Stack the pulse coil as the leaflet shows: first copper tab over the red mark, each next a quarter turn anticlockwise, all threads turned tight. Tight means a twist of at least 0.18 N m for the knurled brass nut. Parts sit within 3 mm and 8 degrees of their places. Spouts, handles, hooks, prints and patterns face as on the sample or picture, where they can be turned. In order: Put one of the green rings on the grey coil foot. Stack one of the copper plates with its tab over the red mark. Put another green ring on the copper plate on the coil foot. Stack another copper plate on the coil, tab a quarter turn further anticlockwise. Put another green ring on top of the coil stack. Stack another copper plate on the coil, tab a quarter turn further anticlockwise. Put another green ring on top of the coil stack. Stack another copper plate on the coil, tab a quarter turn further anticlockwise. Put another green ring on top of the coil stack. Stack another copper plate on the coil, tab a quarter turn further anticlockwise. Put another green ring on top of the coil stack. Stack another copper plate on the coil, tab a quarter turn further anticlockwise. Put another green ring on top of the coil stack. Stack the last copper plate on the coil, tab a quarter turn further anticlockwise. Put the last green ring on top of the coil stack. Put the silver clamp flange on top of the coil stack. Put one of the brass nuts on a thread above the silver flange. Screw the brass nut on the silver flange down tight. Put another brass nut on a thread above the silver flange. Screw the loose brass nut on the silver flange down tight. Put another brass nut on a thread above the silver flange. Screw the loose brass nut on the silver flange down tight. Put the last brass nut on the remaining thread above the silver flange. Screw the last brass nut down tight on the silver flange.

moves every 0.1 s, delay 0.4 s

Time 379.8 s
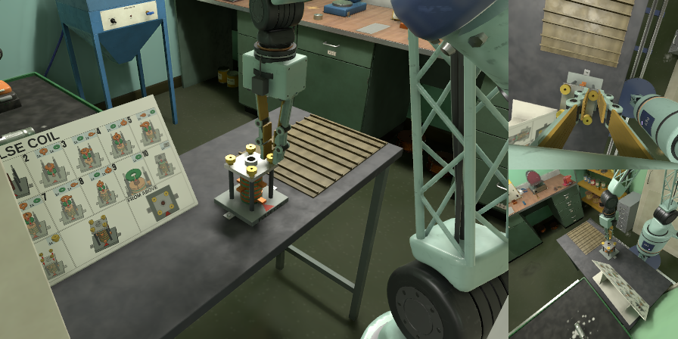C533 R510634476500600500573500431023e550469399

R500503500500541500500
R500503500500541501500
R500503500500542500500
R499503500500541500500
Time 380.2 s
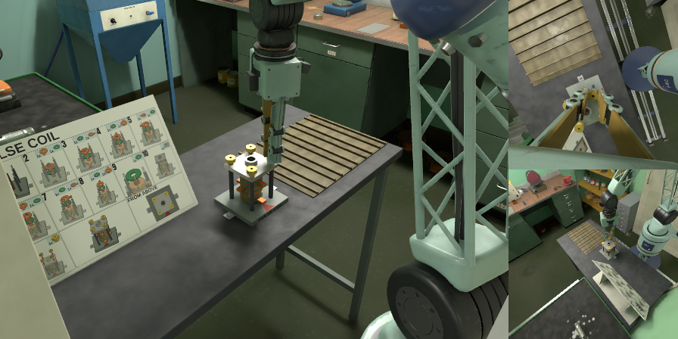C533 R510634476500600500520500402023e550469399

R499503500500540501500
R500502500500532500500
R500501500500522500500
R500500501500512500500
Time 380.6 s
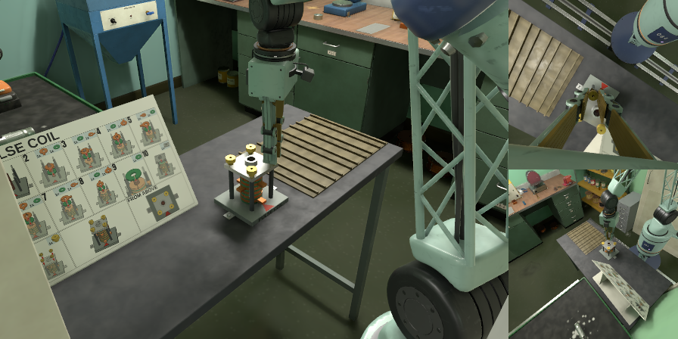C533 R510634476500600500460500408023e550469399

hold
hold
R500500500500500500510
hold
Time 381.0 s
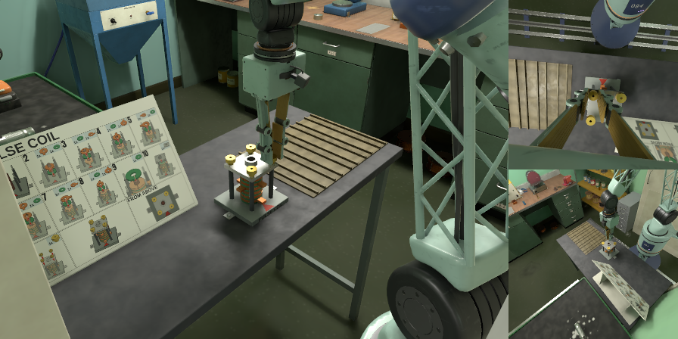C533 R510634476500600500426500432023e550469399

hold
hold
R500500500500499500500
R500499500500492500500
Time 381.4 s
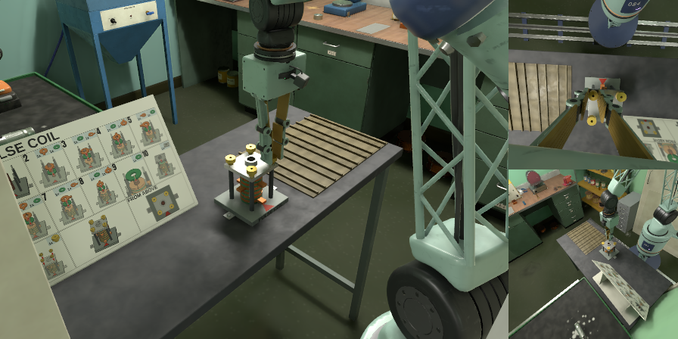C533 R510634476500600500425500434027e550469399

R500497500500484500500
R500498500500473500500
R500499500500465500500
R499500501500462500500
R500500500500461500500
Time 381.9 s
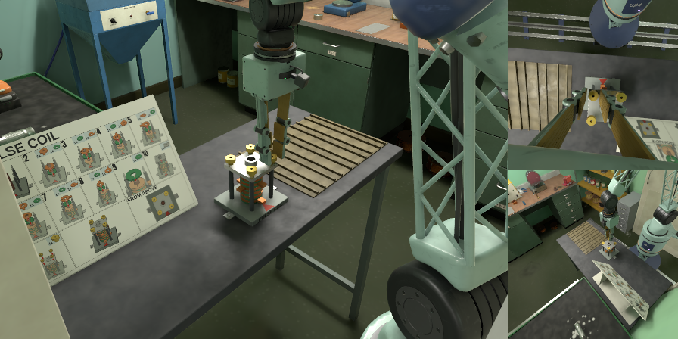C533 R510634476500600500428500430034e550469399

R500500500500461500500
R500500500500461500500
R500500500500461500500
R500500500500461500500
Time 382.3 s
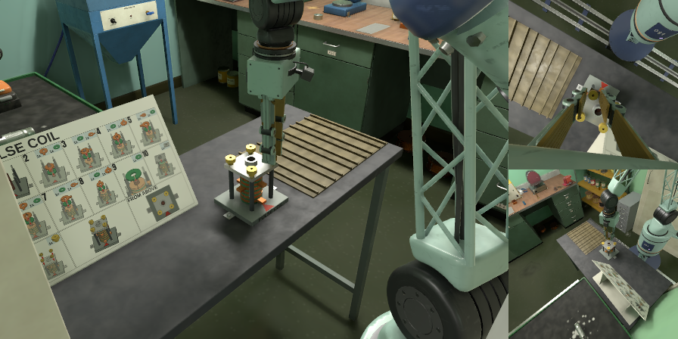C533 R510633476500600500468500405034e550469399

R500500500500461500500
R500500500500461500500
R500500500500461500500
R500500500500461500500
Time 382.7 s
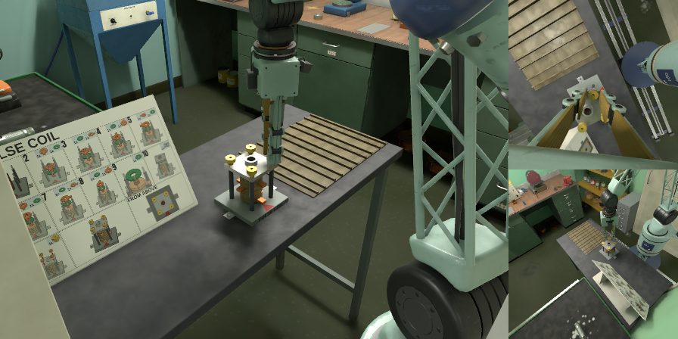C533 R510633476500600500526500404034e550469399

R500500500500461500500
R500500500500461500500
R500500500500461500500
R500500500500461500500
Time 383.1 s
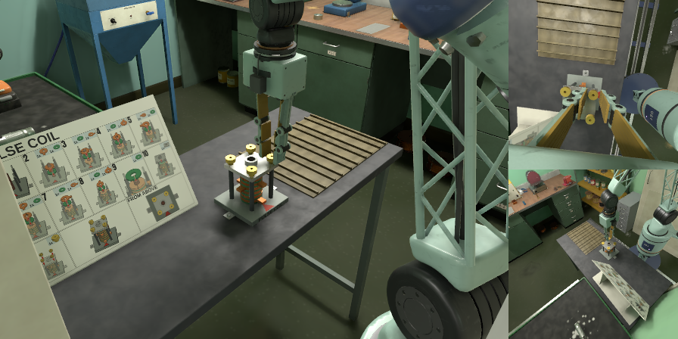C533 R510633476500600500576500435034e550469398

R500500500500461500500
R500500500500461500500
R500500500500461499500
R500500500500461499500
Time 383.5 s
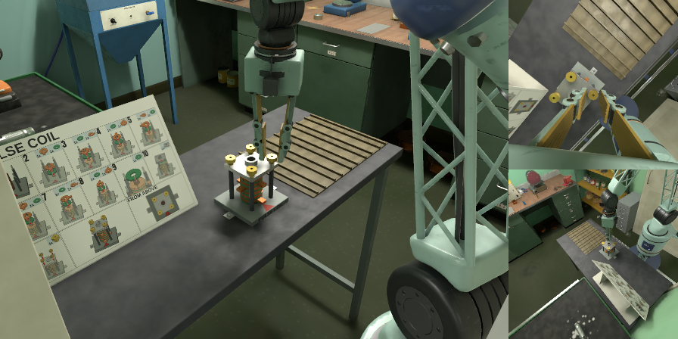C533 R510633476500600500599500488034e550469398

R500500500500461500500
R500500500500461500500
R500500500500461500500
R500500500500461500500
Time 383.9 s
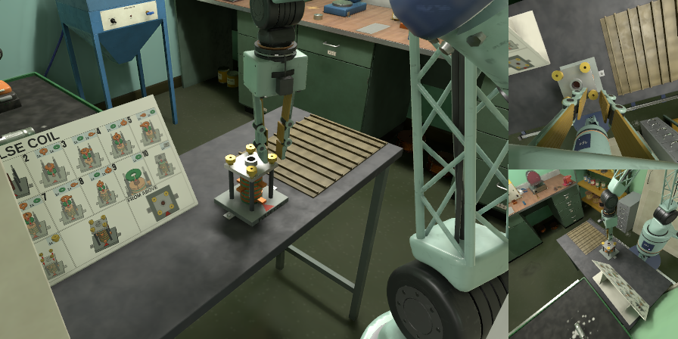C533 R510633476500600500589500545034e550469398

R500500501500461500500
R500500500500461500500
R500501500500461500500
R500500500500461500500
